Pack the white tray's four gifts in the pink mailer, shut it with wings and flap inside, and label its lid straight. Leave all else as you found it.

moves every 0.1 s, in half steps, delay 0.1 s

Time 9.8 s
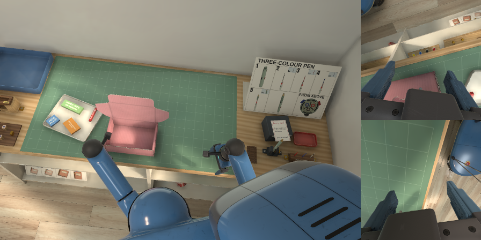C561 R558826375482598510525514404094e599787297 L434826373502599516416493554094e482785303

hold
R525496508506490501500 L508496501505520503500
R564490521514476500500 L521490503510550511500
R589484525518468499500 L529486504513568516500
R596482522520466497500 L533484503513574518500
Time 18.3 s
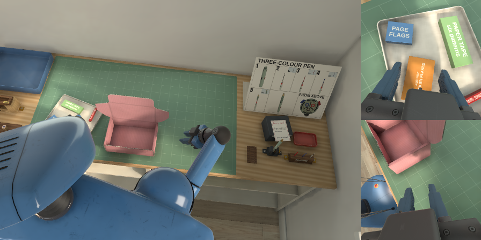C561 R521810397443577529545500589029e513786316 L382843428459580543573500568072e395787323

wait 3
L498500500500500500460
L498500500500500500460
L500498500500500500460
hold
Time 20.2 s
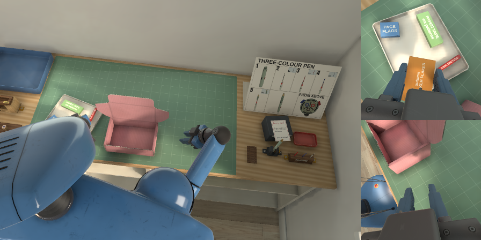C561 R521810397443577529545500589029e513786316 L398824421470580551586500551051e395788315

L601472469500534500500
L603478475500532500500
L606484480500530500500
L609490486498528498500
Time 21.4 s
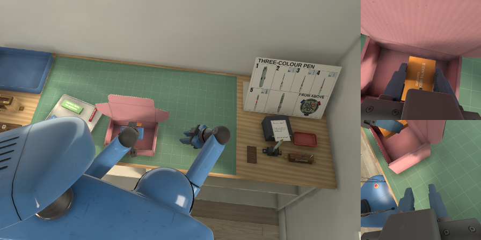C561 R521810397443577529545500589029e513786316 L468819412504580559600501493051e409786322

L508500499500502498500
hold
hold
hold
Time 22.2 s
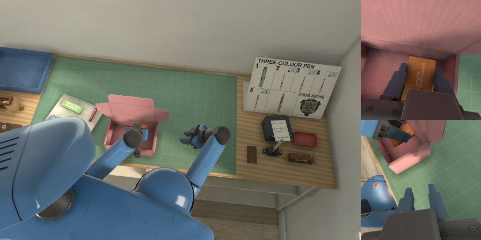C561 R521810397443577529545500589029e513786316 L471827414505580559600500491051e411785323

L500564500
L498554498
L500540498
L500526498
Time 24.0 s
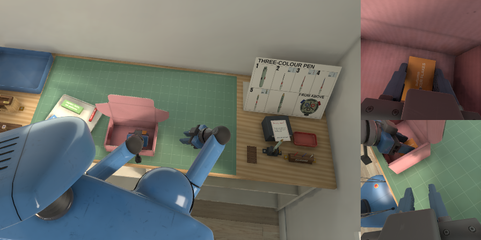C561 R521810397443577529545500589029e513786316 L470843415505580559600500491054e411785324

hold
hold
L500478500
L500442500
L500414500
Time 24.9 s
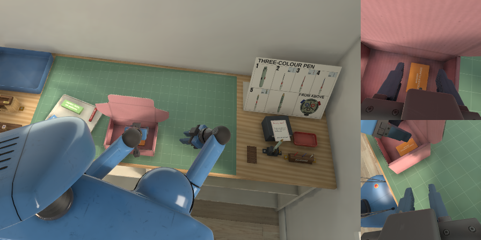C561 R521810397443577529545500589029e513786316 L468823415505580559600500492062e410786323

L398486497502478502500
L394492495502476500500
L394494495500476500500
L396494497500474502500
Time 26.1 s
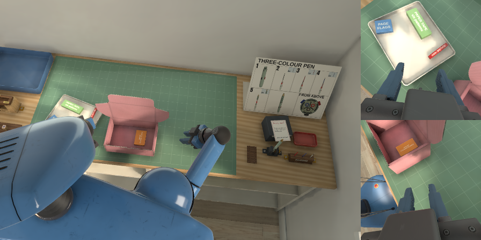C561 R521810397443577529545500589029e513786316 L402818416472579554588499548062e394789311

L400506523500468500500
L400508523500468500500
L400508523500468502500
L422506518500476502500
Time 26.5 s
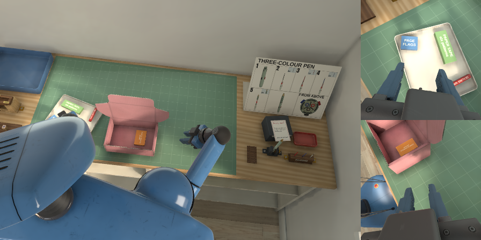C561 R521810397443577529545500589029e513786316 L380820421460579545574500567062e394788317

L463502510500488502500
hold
L502498500500500500500
hold
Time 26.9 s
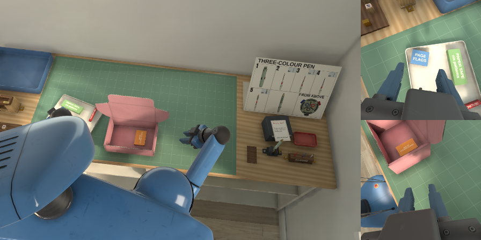C561 R521810397443577529545500589029e513786316 L369821423454579540566500575062e394788321

hold
L483526519
L463552536
L455560541500502500500
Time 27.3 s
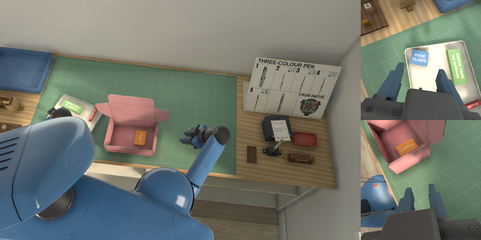C561 R521810397443577529545500589029e513786316 L368823425454579540566500575062e393787322

L457558541
L466554533
L477548522502502500500
L486538512
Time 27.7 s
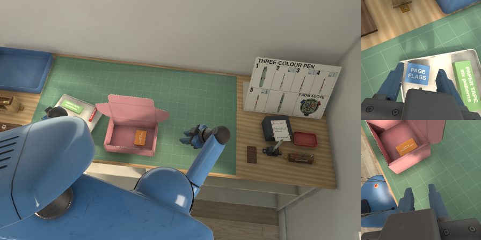C561 R521810397443577529545500589029e513786316 L359836433454579540567500575062e391786330

L493530505
L498516502
L500506500
hold
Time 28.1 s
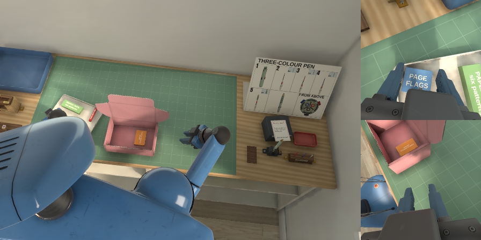C561 R521810397443577529545500589029e513786316 L357842435455579541567500574062e391785332

hold
L500498500500500500460
L500498500500500500460
L500498500500500500460
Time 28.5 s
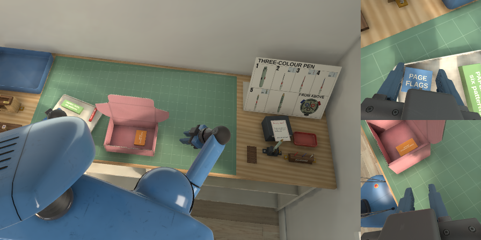C561 R521810397443577529545500589029e513786316 L357842435455579541567500574060e391785332

L500500500500500500460
L500496500500500500490
L502470498500500500490
L508442497500502500490
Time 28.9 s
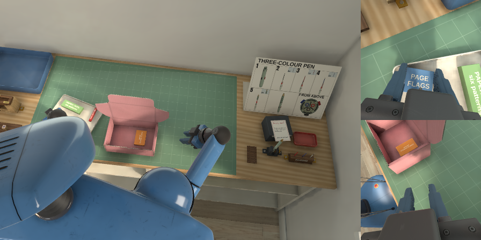C561 R521810397443577529545500589029e513786316 L357841435455579541567500574051e391785332

L531438489500508500500
L557448477500514500500
L578462470500518500500
L590472466500522500500
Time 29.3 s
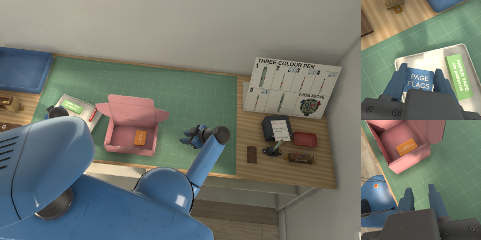C561 R521810397443577529545500589029e513786316 L366829432458579545573500569051e392787327

L594478466500524500500
L594478466500522500500
L594478466500522500500
L596480466498524500500
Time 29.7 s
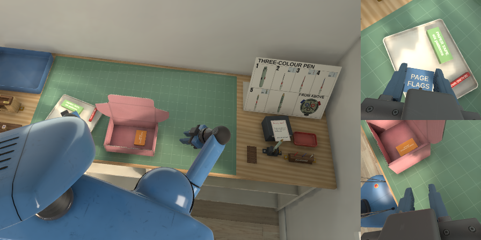C561 R521810397443577529545500589029e513786316 L386824424466579551583500556051e394788317

L596480466498524498500
L596478468500524498500
L597482470500526500500
L599486475500528500500
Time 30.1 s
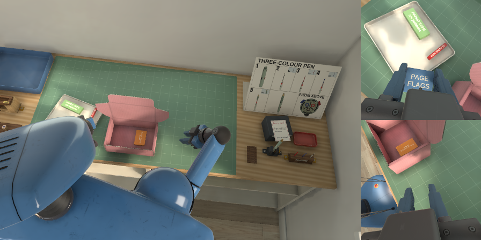C561 R521810397443577529545500589029e513786316 L407819417476579556592500540051e395789311

L605492483500532500500
L606496490500534498500
L607502496500536498500
L605504501500536500500
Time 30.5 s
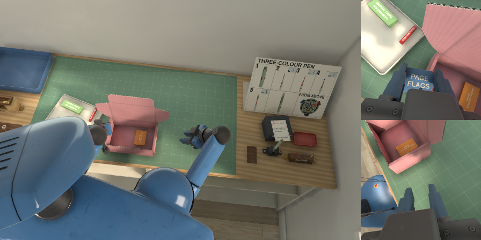C561 R521810397443577529545500589029e513786316 L430817413489579560599500517051e396789310

L603506501500536500500
L597504502500534498500
L561502501500522498500
hold
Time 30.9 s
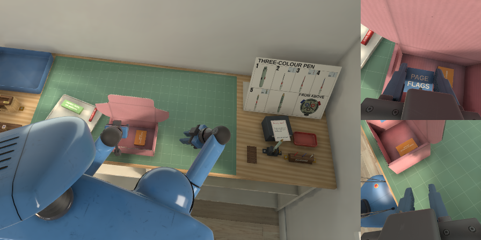C561 R521810397443577529545500589029e513786316 L451818414505579561600500492051e400788315

hold
L498500500
L500506502
L501530510
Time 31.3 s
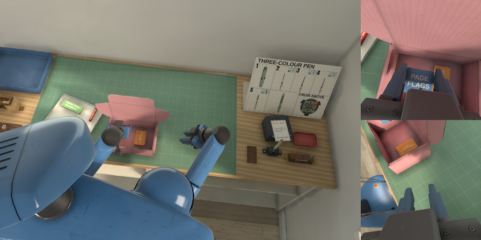C561 R521810397443577529545500589029e513786316 L451819414506579561600500491051e400788316

L500556516
L500568512
L501570504500500500500
L500564500
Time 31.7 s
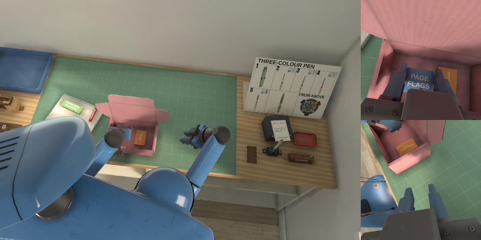C561 R521810397443577529545500589029e513786316 L452831416506579561600500491051e401788316

L500554498
L500540498
L500528498
hold
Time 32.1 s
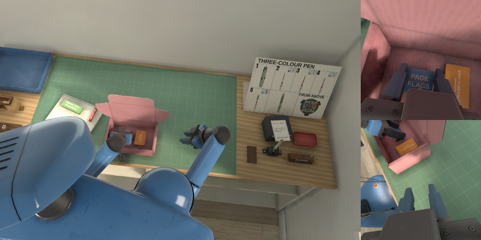C561 R521810397443577529545500589029e513786316 L452842416505579561600500491051e401788317

L500502500
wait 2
L500500500498500500511
hold
L500500500500500500500
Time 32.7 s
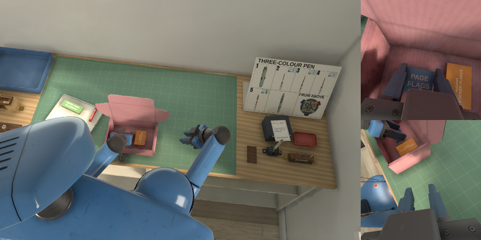C561 R521810397443577529545500589029e513786316 L452843416506579561600500491051e401788317

hold
hold
L500500500
L500478500
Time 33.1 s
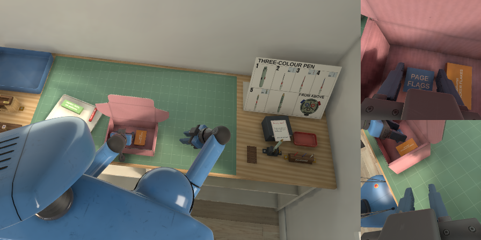C561 R521810397443577529545500589029e513786316 L452843416506579561600500491062e401788317

L500436500
L498408500
L492402499498498500500
L469418494490494501500
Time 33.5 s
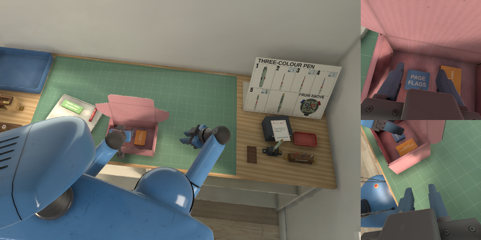C561 R521810397443577529545500589029e513786316 L452831416506579561600500491062e401788316

L431448488480486501500
L403472486474480500500
L392486484469478498500
L389488488469476498500
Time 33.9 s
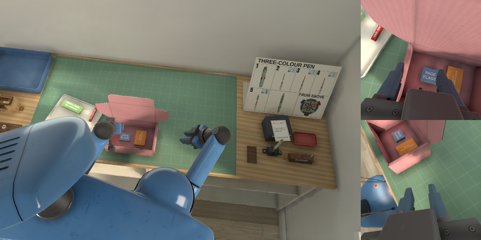C561 R521810397443577529545500589029e513786316 L439818414501586550600499500062e399788317

L389486498473474498500
L393486514478470499500
L397486529484464500500
L403486543490462499500
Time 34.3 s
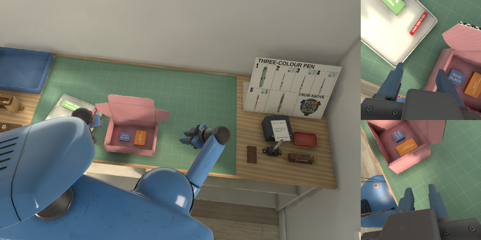C561 R521810397443577529545500589029e513786316 L415815413495595532598499519062e398787322

L409486552494462501500
L414486559496462501500
L418484561498462502500
L422484560500462502500
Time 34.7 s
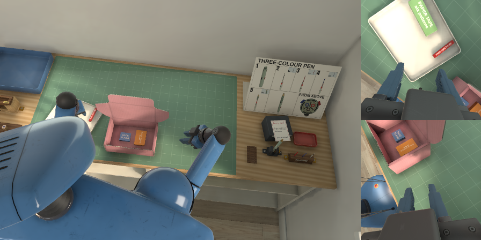C561 R521810397443577529545500589029e513786316 L395812424488596524589500546062e396784336

L422486560502460502500
L434490558502460500500
L453498553500462500500
L489514546500464502500
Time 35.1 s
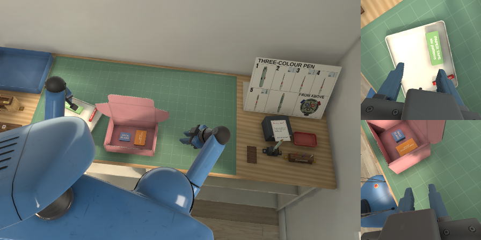C561 R521810397443577529545500589029e513786316 L379810437481596520571500570062e392778350

L532534536500464502500
L566546525502466500500
L583550516502470500500
L570542510502478500500
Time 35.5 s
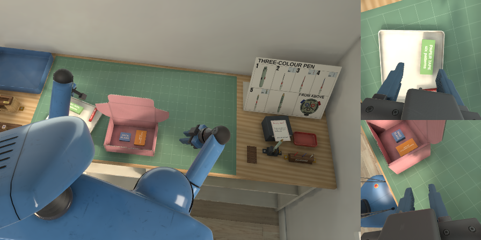C561 R521810397443577529545500589029e513786316 L383816446476596513550500587062e395772359

L535520503
L506504501500498500500
hold
hold
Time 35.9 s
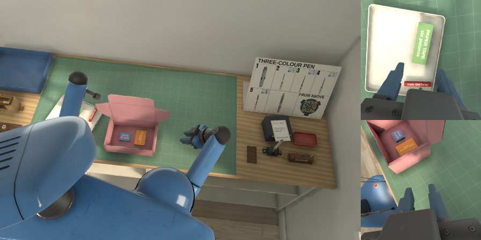C561 R521810397443577529545500589029e513786316 L393822447474596511541500591062e399770361

L479518507500502500497
L460538518
L451546521
L449546522502502498500
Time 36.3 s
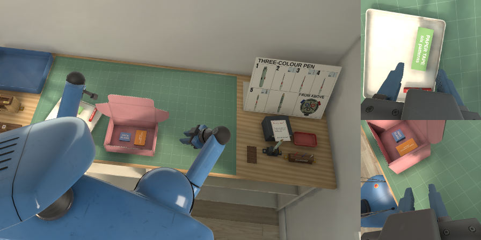C561 R521810397443577529545500589029e513786316 L388826449474596511541501591062e397769363

L451546521
L456544519502502500500
L470538513
L481532509
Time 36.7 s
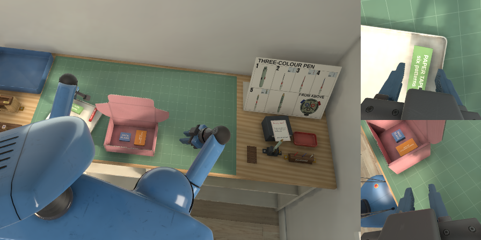C561 R521810397443577529545500589029e513786316 L377837454475596511542500591059e392764368

L491528505
L496522503
L498514500
hold
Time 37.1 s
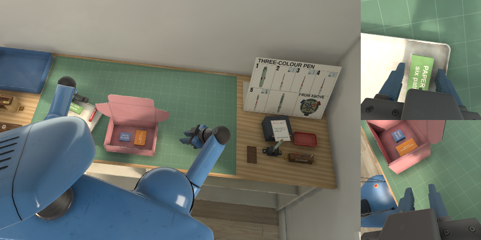C561 R521810397443577529545500589029e513786316 L375843455475596512542500591059e391760372

hold
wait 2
L500500500500500500460
L500500500500500500460
L500500500500500500460
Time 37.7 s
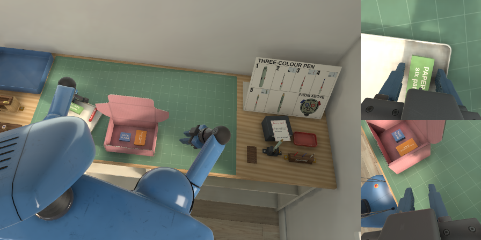C561 R521810397443577529545500589029e513786316 L374844455475596512542500591059e391760373

hold
L500498498500500500460
L500498498500500500490
L500494500500500500490
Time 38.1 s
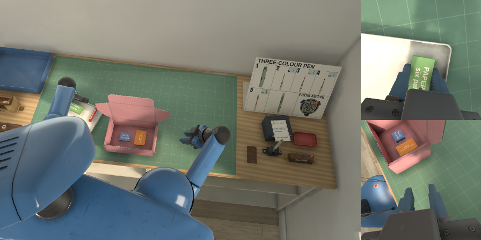C561 R521810397443577529545500589029e513786316 L374844455475596512542500591038e391760373

L500466500500502500490
L501438496500504500500
L501426482500514500500
L503428467498526500500
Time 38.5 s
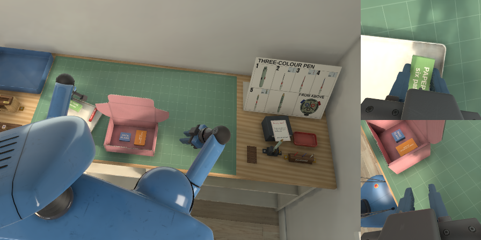C561 R521810397443577529545500589029e513786316 L375835454476596513545499589038e391764369

L507436454498534500500
L513446452500536500500
L528456445500536500500
L546466441498536500500
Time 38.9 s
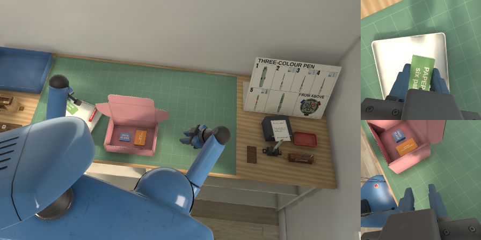C561 R521810397443577529545500589029e513786316 L377821445480596519566499575038e391774356

L566480440498534500500
L584492441500528500500
L590498440500526500500
L590500440498524500500
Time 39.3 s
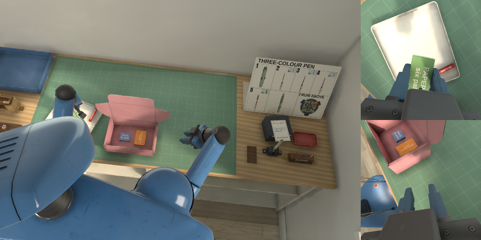C561 R521810397443577529545500589029e513786316 L392818432484596523582499558038e395781343

L593500442498524500500
L593502446500526498500
L596502451500526498500
L601502459500526500500
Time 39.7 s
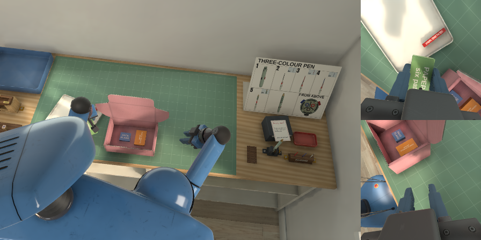C561 R521810397443577529545500589029e513786316 L412818419489596526591500542038e399785332

L604502466500528500500
L606502476498528498500
L609504486498528498500
L610504492500528498500
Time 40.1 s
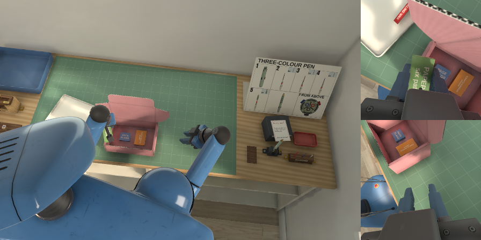C561 R521810397443577529545500589029e513786316 L435818413494596527597500522038e404785329

L609504496500528498500
L609502498500530500500
L609502498500530500500
L601502497500526498500
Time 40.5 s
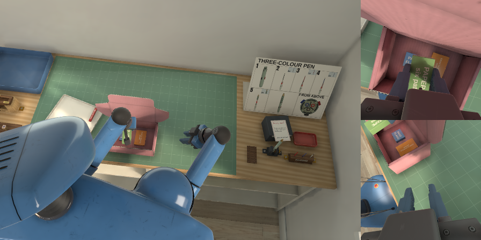C561 R521810397443577529545500589029e513786316 L459819412499596527600501500038e412783333

L562502497500516498500
L520500499
hold
hold
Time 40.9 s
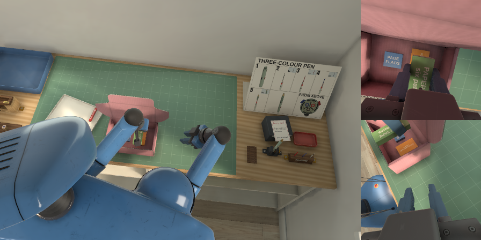C561 R521810397443577529545500589029e513786316 L471820412503596527600500491038e418780336

hold
hold
L501526510
L503554518502500500500
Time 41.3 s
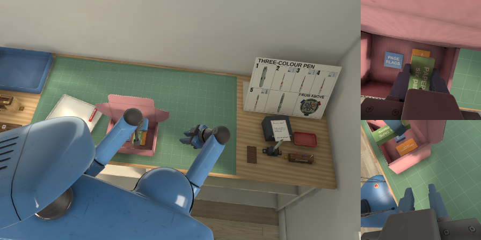C561 R521810397443577529545500589029e513786316 L470820412503596527600500491038e418780336

L500564514
L499564506
L498558500
L500546498
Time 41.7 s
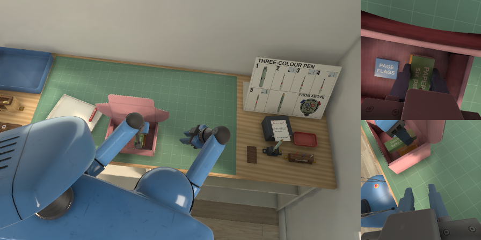C561 R521810397443577529545500589029e513786316 L471834415503596528600500491038e418780337

L500532498
L500522498
L500512500
hold
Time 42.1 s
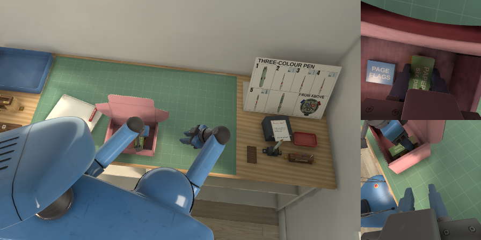C561 R521810397443577529545500589029e513786316 L471841415503596528600500491038e418780336

hold
hold
hold
L500500500500500500512
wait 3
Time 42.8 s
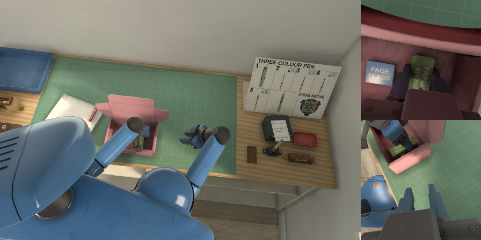C561 R521810397443577529545500589029e513786316 L471841415503596528600500491039e418780337

L500492498
L500460498
L498426500
L492410499502500500500
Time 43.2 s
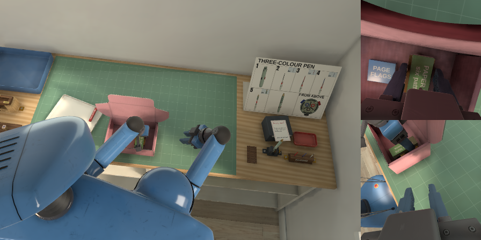C561 R521810397443577529545500589029e513786316 L471838415503596528600500491050e418780336

L480416499504500499500
L447444498512502498500
L417472498520506497500
L400488496524506498500
